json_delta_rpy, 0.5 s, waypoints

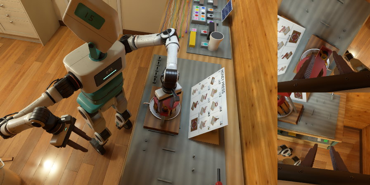R 369 -354 322, 42 27 -87, 55 -84 0, 44. L 504 80 270, 4 -1 -100, -38 -92 0, 64. Base. Camera 765 -428 1178, -39 43 -81, 74 67 0

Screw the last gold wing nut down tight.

{"right": {"position": {"x": -0.2, "y": 0.3, "z": 0.2}, "rotation": {"roll": 0.1, "pitch": 0.0, "yaw": 0.0}}, "left": {"position": {"x": 15.3, "y": -22.7, "z": -0.7}, "rotation": {"roll": 0.8, "pitch": 1.8, "yaw": 2.5}}}
